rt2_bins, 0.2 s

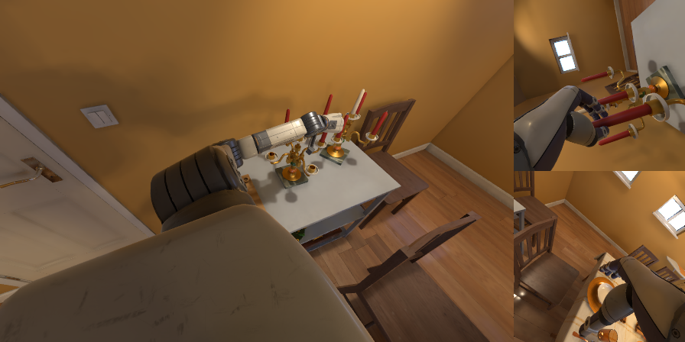R 486 -364 1316, 2 1 -100, 100 3 2, 96, tips 15 -12 123, 21 106 124, 4 106 125, -13 107 122, -28 104 102. L 652 571 1104, 49 73 -48, -83 55 -2, 12, tips 14 -32 125, 25 -59 126, 6 -60 125, -10 -43 56, -22 -42 51. Base. Head 66 50. Camera 80 70 1601, 26 59 -77, 92 -40 0

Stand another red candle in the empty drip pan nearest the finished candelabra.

0 128 128 128 128 128 128 0 128 128 128 128 128 128 128 128 128 128 128 128 128 128 128 128 128 125 128 128 128 255 130 118 122 127 133 125 128 132 125 127 127 127 128 128 128 128 128 128 128 128
